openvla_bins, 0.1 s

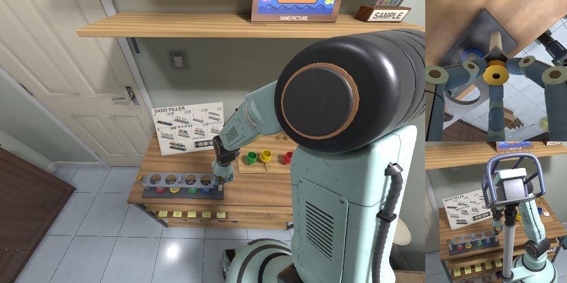R 39 175 665, -3 66 75, 24 73 -64, 24, tips 0 -20 146, 18 10 146, -17 10 146. Base. Head 0 50. Camera 768, 0 -64 -76

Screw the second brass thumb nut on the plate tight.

128 128 128 127 142 143 14 128 128 128 128 128 128 128 128 128 128 128 128 128 128
